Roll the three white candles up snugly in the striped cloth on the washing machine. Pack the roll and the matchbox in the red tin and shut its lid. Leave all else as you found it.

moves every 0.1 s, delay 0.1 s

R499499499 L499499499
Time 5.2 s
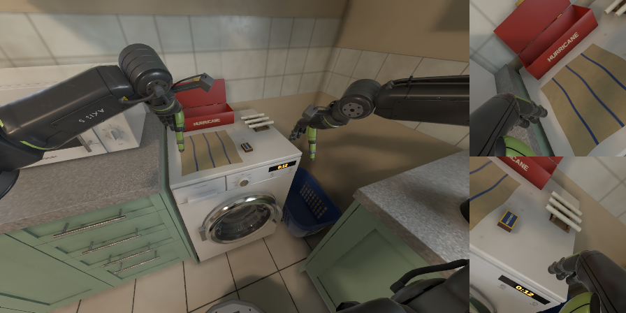C540 R557583357500600500476500597096t515488623i521606624m504606625r487607622l472604602e611519276 L459567349501600500525500403096t515512623i521394624m504394625r487393622l472396602e404541284

B503497501
B512491504
B524482508
B535474512
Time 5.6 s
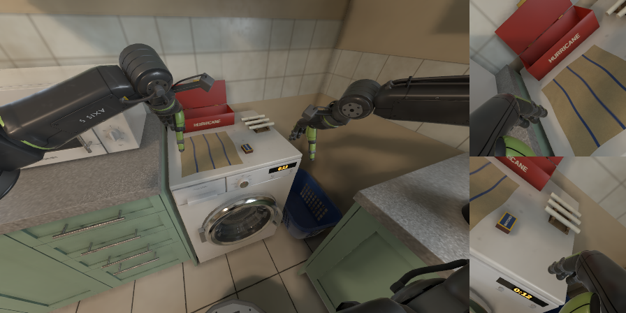C539 R558582358500600501476499597096t515488623i521606624m504606625r487607622l472604602e612519278 L459567350501600500525500403096t515512623i521394624m504394625r487393622l472396602e405542286

B543468514
B547465516
B547465516
R499497497 B545467515
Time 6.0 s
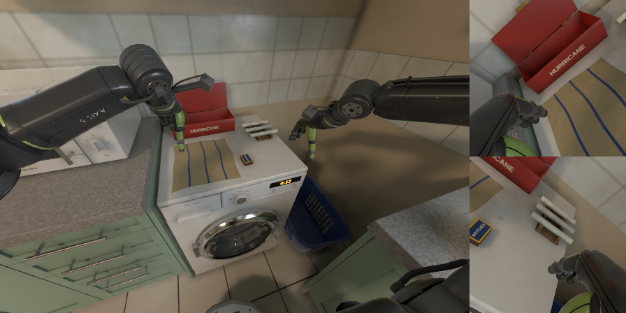C540 R557583357500600500476500597096t515488623i521606624m504606625r487607622l472604602e611519275 L459568349500600499525499403096t515512623i521394624m504394625r487393622l472396602e403541283

B539471513
B531477510
B520485507
hold
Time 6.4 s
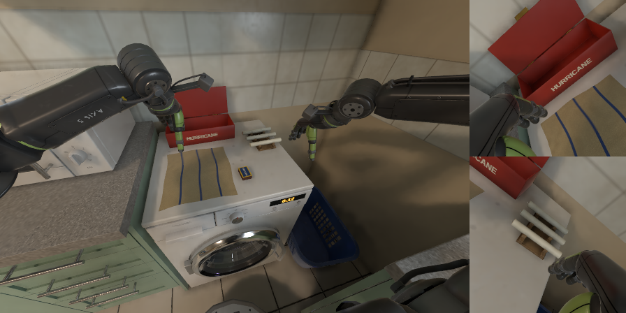C540 R557583356500600500476500597096t515488623i521606624m504606625r487607622l472604602e611518273 L458568348500600499525499403096t515512623i521394624m504394625r487393622l472396602e402541282

hold
hold
hold
hold
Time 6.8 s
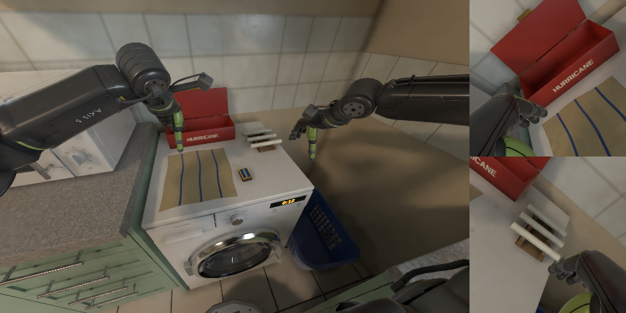C540 R557582357500600500476500597096t515488623i521606624m504606625r487607622l472604602e612519276 L459567349501600500525500403096t515512623i521394624m504394625r487393622l472396602e404541285

hold
hold
hold
hold
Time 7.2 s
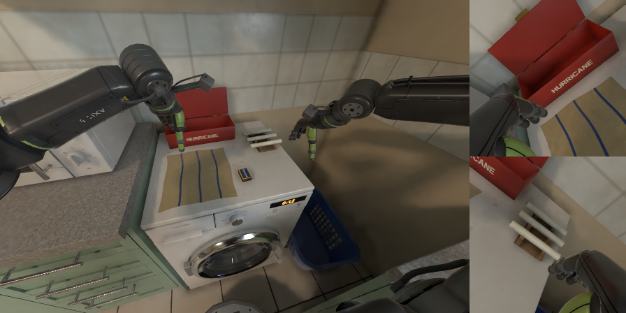C540 R557583357500600500476500597096t515488623i521606624m504606625r487607622l472604602e611519275 L459568349501600500525499403096t515512623i521394624m504394625r487393622l472396602e403541283

hold
hold
Rr500499500
Ri501500500m501500500r500480501l501492504
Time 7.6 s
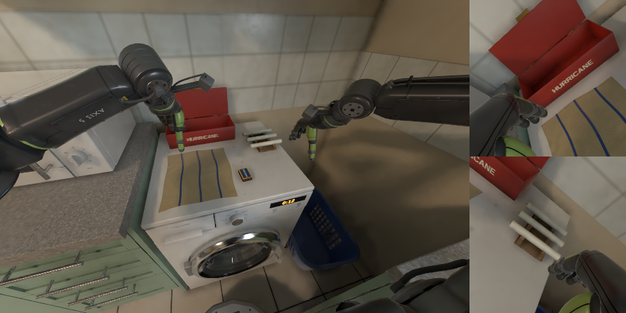C540 R558583357500600500476500597096t515488623i521606624m504606625r487606622l472604602e611519276 L459567349501600500525499403096t515512623i521394624m504394625r487393622l472396602e404541284

Ri502500500m502500500r501448487l503463506
Ri502500500r502438457l507439486
Rr502459447l506447460
Rr502486461l504474456
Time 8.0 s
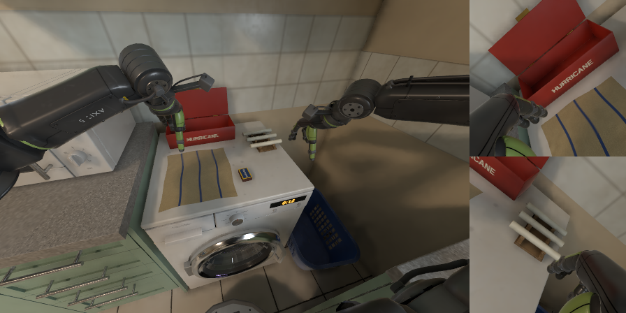C540 R557583357500600500476500597096t515488623i523606624m506606625r489541583l478543589e611519276 L459567349501600500525500403096t515512623i521394624m504394625r487393622l472396602e404541284

Rr501499488l500496474
Rr500500498l500500492
Rr500500498l501500498
Rr500500496l501501496 Lr500502500
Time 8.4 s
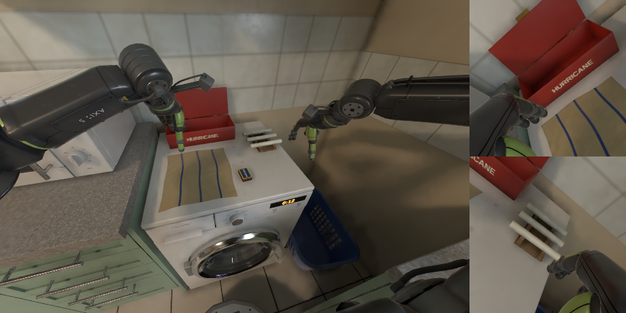C540 R557583357500600500476500597096t515488623i523606624m506606625r490540569l479538563e611519276 L459567349501600500525499403096t515512623i521394624m504394625r487393622l472396602e404541284

Rr500500498l501500498 Li501500500m501500500r500520501l501508504
Rr500500499l500500498 Li502500500m502500500r501551487l503537506
Rl500500499 Li502500500r502562457l507561486
Lr502541448l506553460
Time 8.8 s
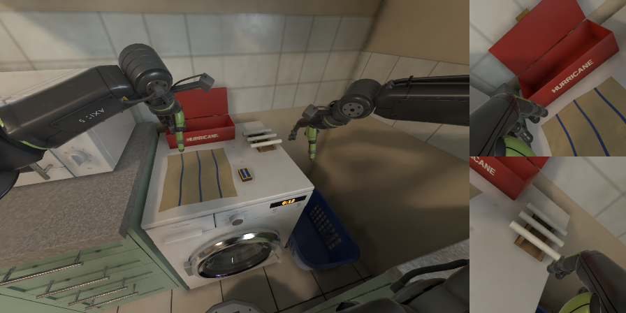C540 R557583357500600500476500597096t515488623i523606624m506606625r490540566l479539560e611519276 L459567349501600500525499403096t515512623i523395624m506394625r488446606l475436607e404541284

Lr502515463l504526456
Lr501501487l500504474
Ll500500492
Lr500499496l501500495 B500500501
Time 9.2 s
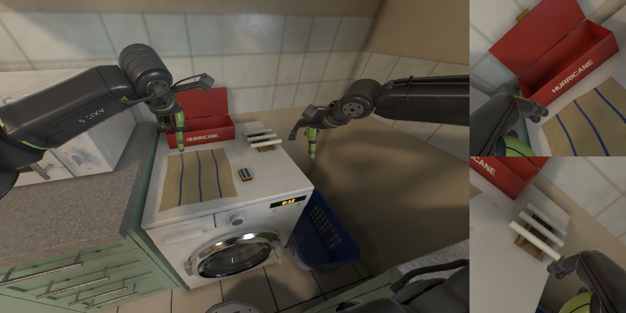C540 R557583357500600500476500597096t515488623i523606624m506606625r490540566l479539560e611519276 L459567349501600500525500403096t515512623i523394624m506394625r490460570l478461564e404541284

B500500511
Lr500500498l501500498 B500500525
Lr500500499l500499499 B500500534
B500500529
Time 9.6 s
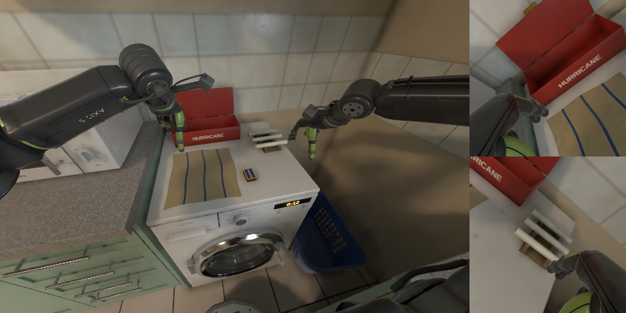C540 R557583357500600500476500597096t515488623i523606624m506606625r490540566l479539560e611519276 L459567349500600500525500403096t515512623i523394624m506394625r490460567l479461560e403541284

hold
hold
hold
hold
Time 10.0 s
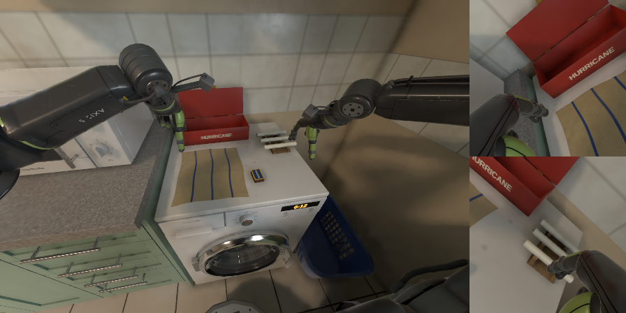C540 R558583357500600500476500597096t515488623i523606624m506606625r490540566l479539560e611519276 L459567349501600500525500403096t515512623i523394624m506394625r490460566l479461560e404541284

hold
hold
hold
R501498499
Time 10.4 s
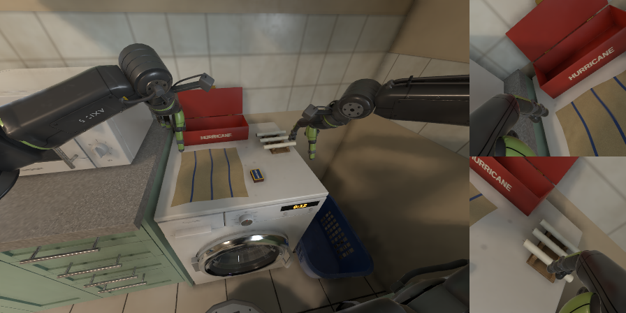C540 R557583357500600500476500597096t515488623i523606624m506606625r490540566l479539560e611519276 L459567349501600500525499403096t515512623i523394624m506394625r490460566l479461560e404541284

R505497500501501500500
R510496501501503501500
R515494502501504501500
R520493502502505501500
